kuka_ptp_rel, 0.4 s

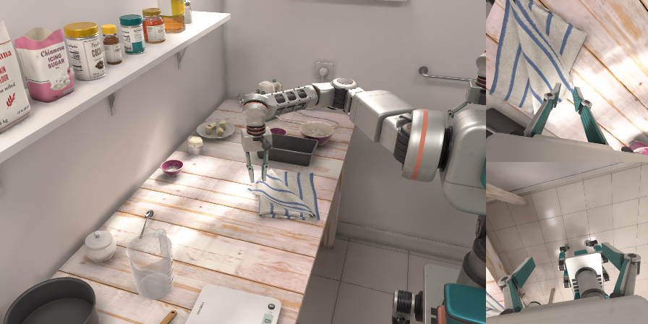R joints 122 0 -94 84 -101 107 -131, 489 75 996, 0 0 -100, 0 -100 0, 144. L joints 103 37 87 100 -57 -113 108, 129 773 879, 0 -4 -100, -48 87 -4, 30. Torso joints 205. Camera -1096 384 1720, 80 29 -52, 34 -94 -1

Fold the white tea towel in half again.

R: PTP_REL {A1 0.10, A2 -0.03, A3 0.03, A4 -0.01, A5 0.01, A6 0.05, A7 0.00}
R: GRIP(144.0)
L: PTP_REL {A1 -0.61, A2 0.17, A3 0.83, A4 -1.57, A5 -0.30, A6 1.58, A7 2.43}
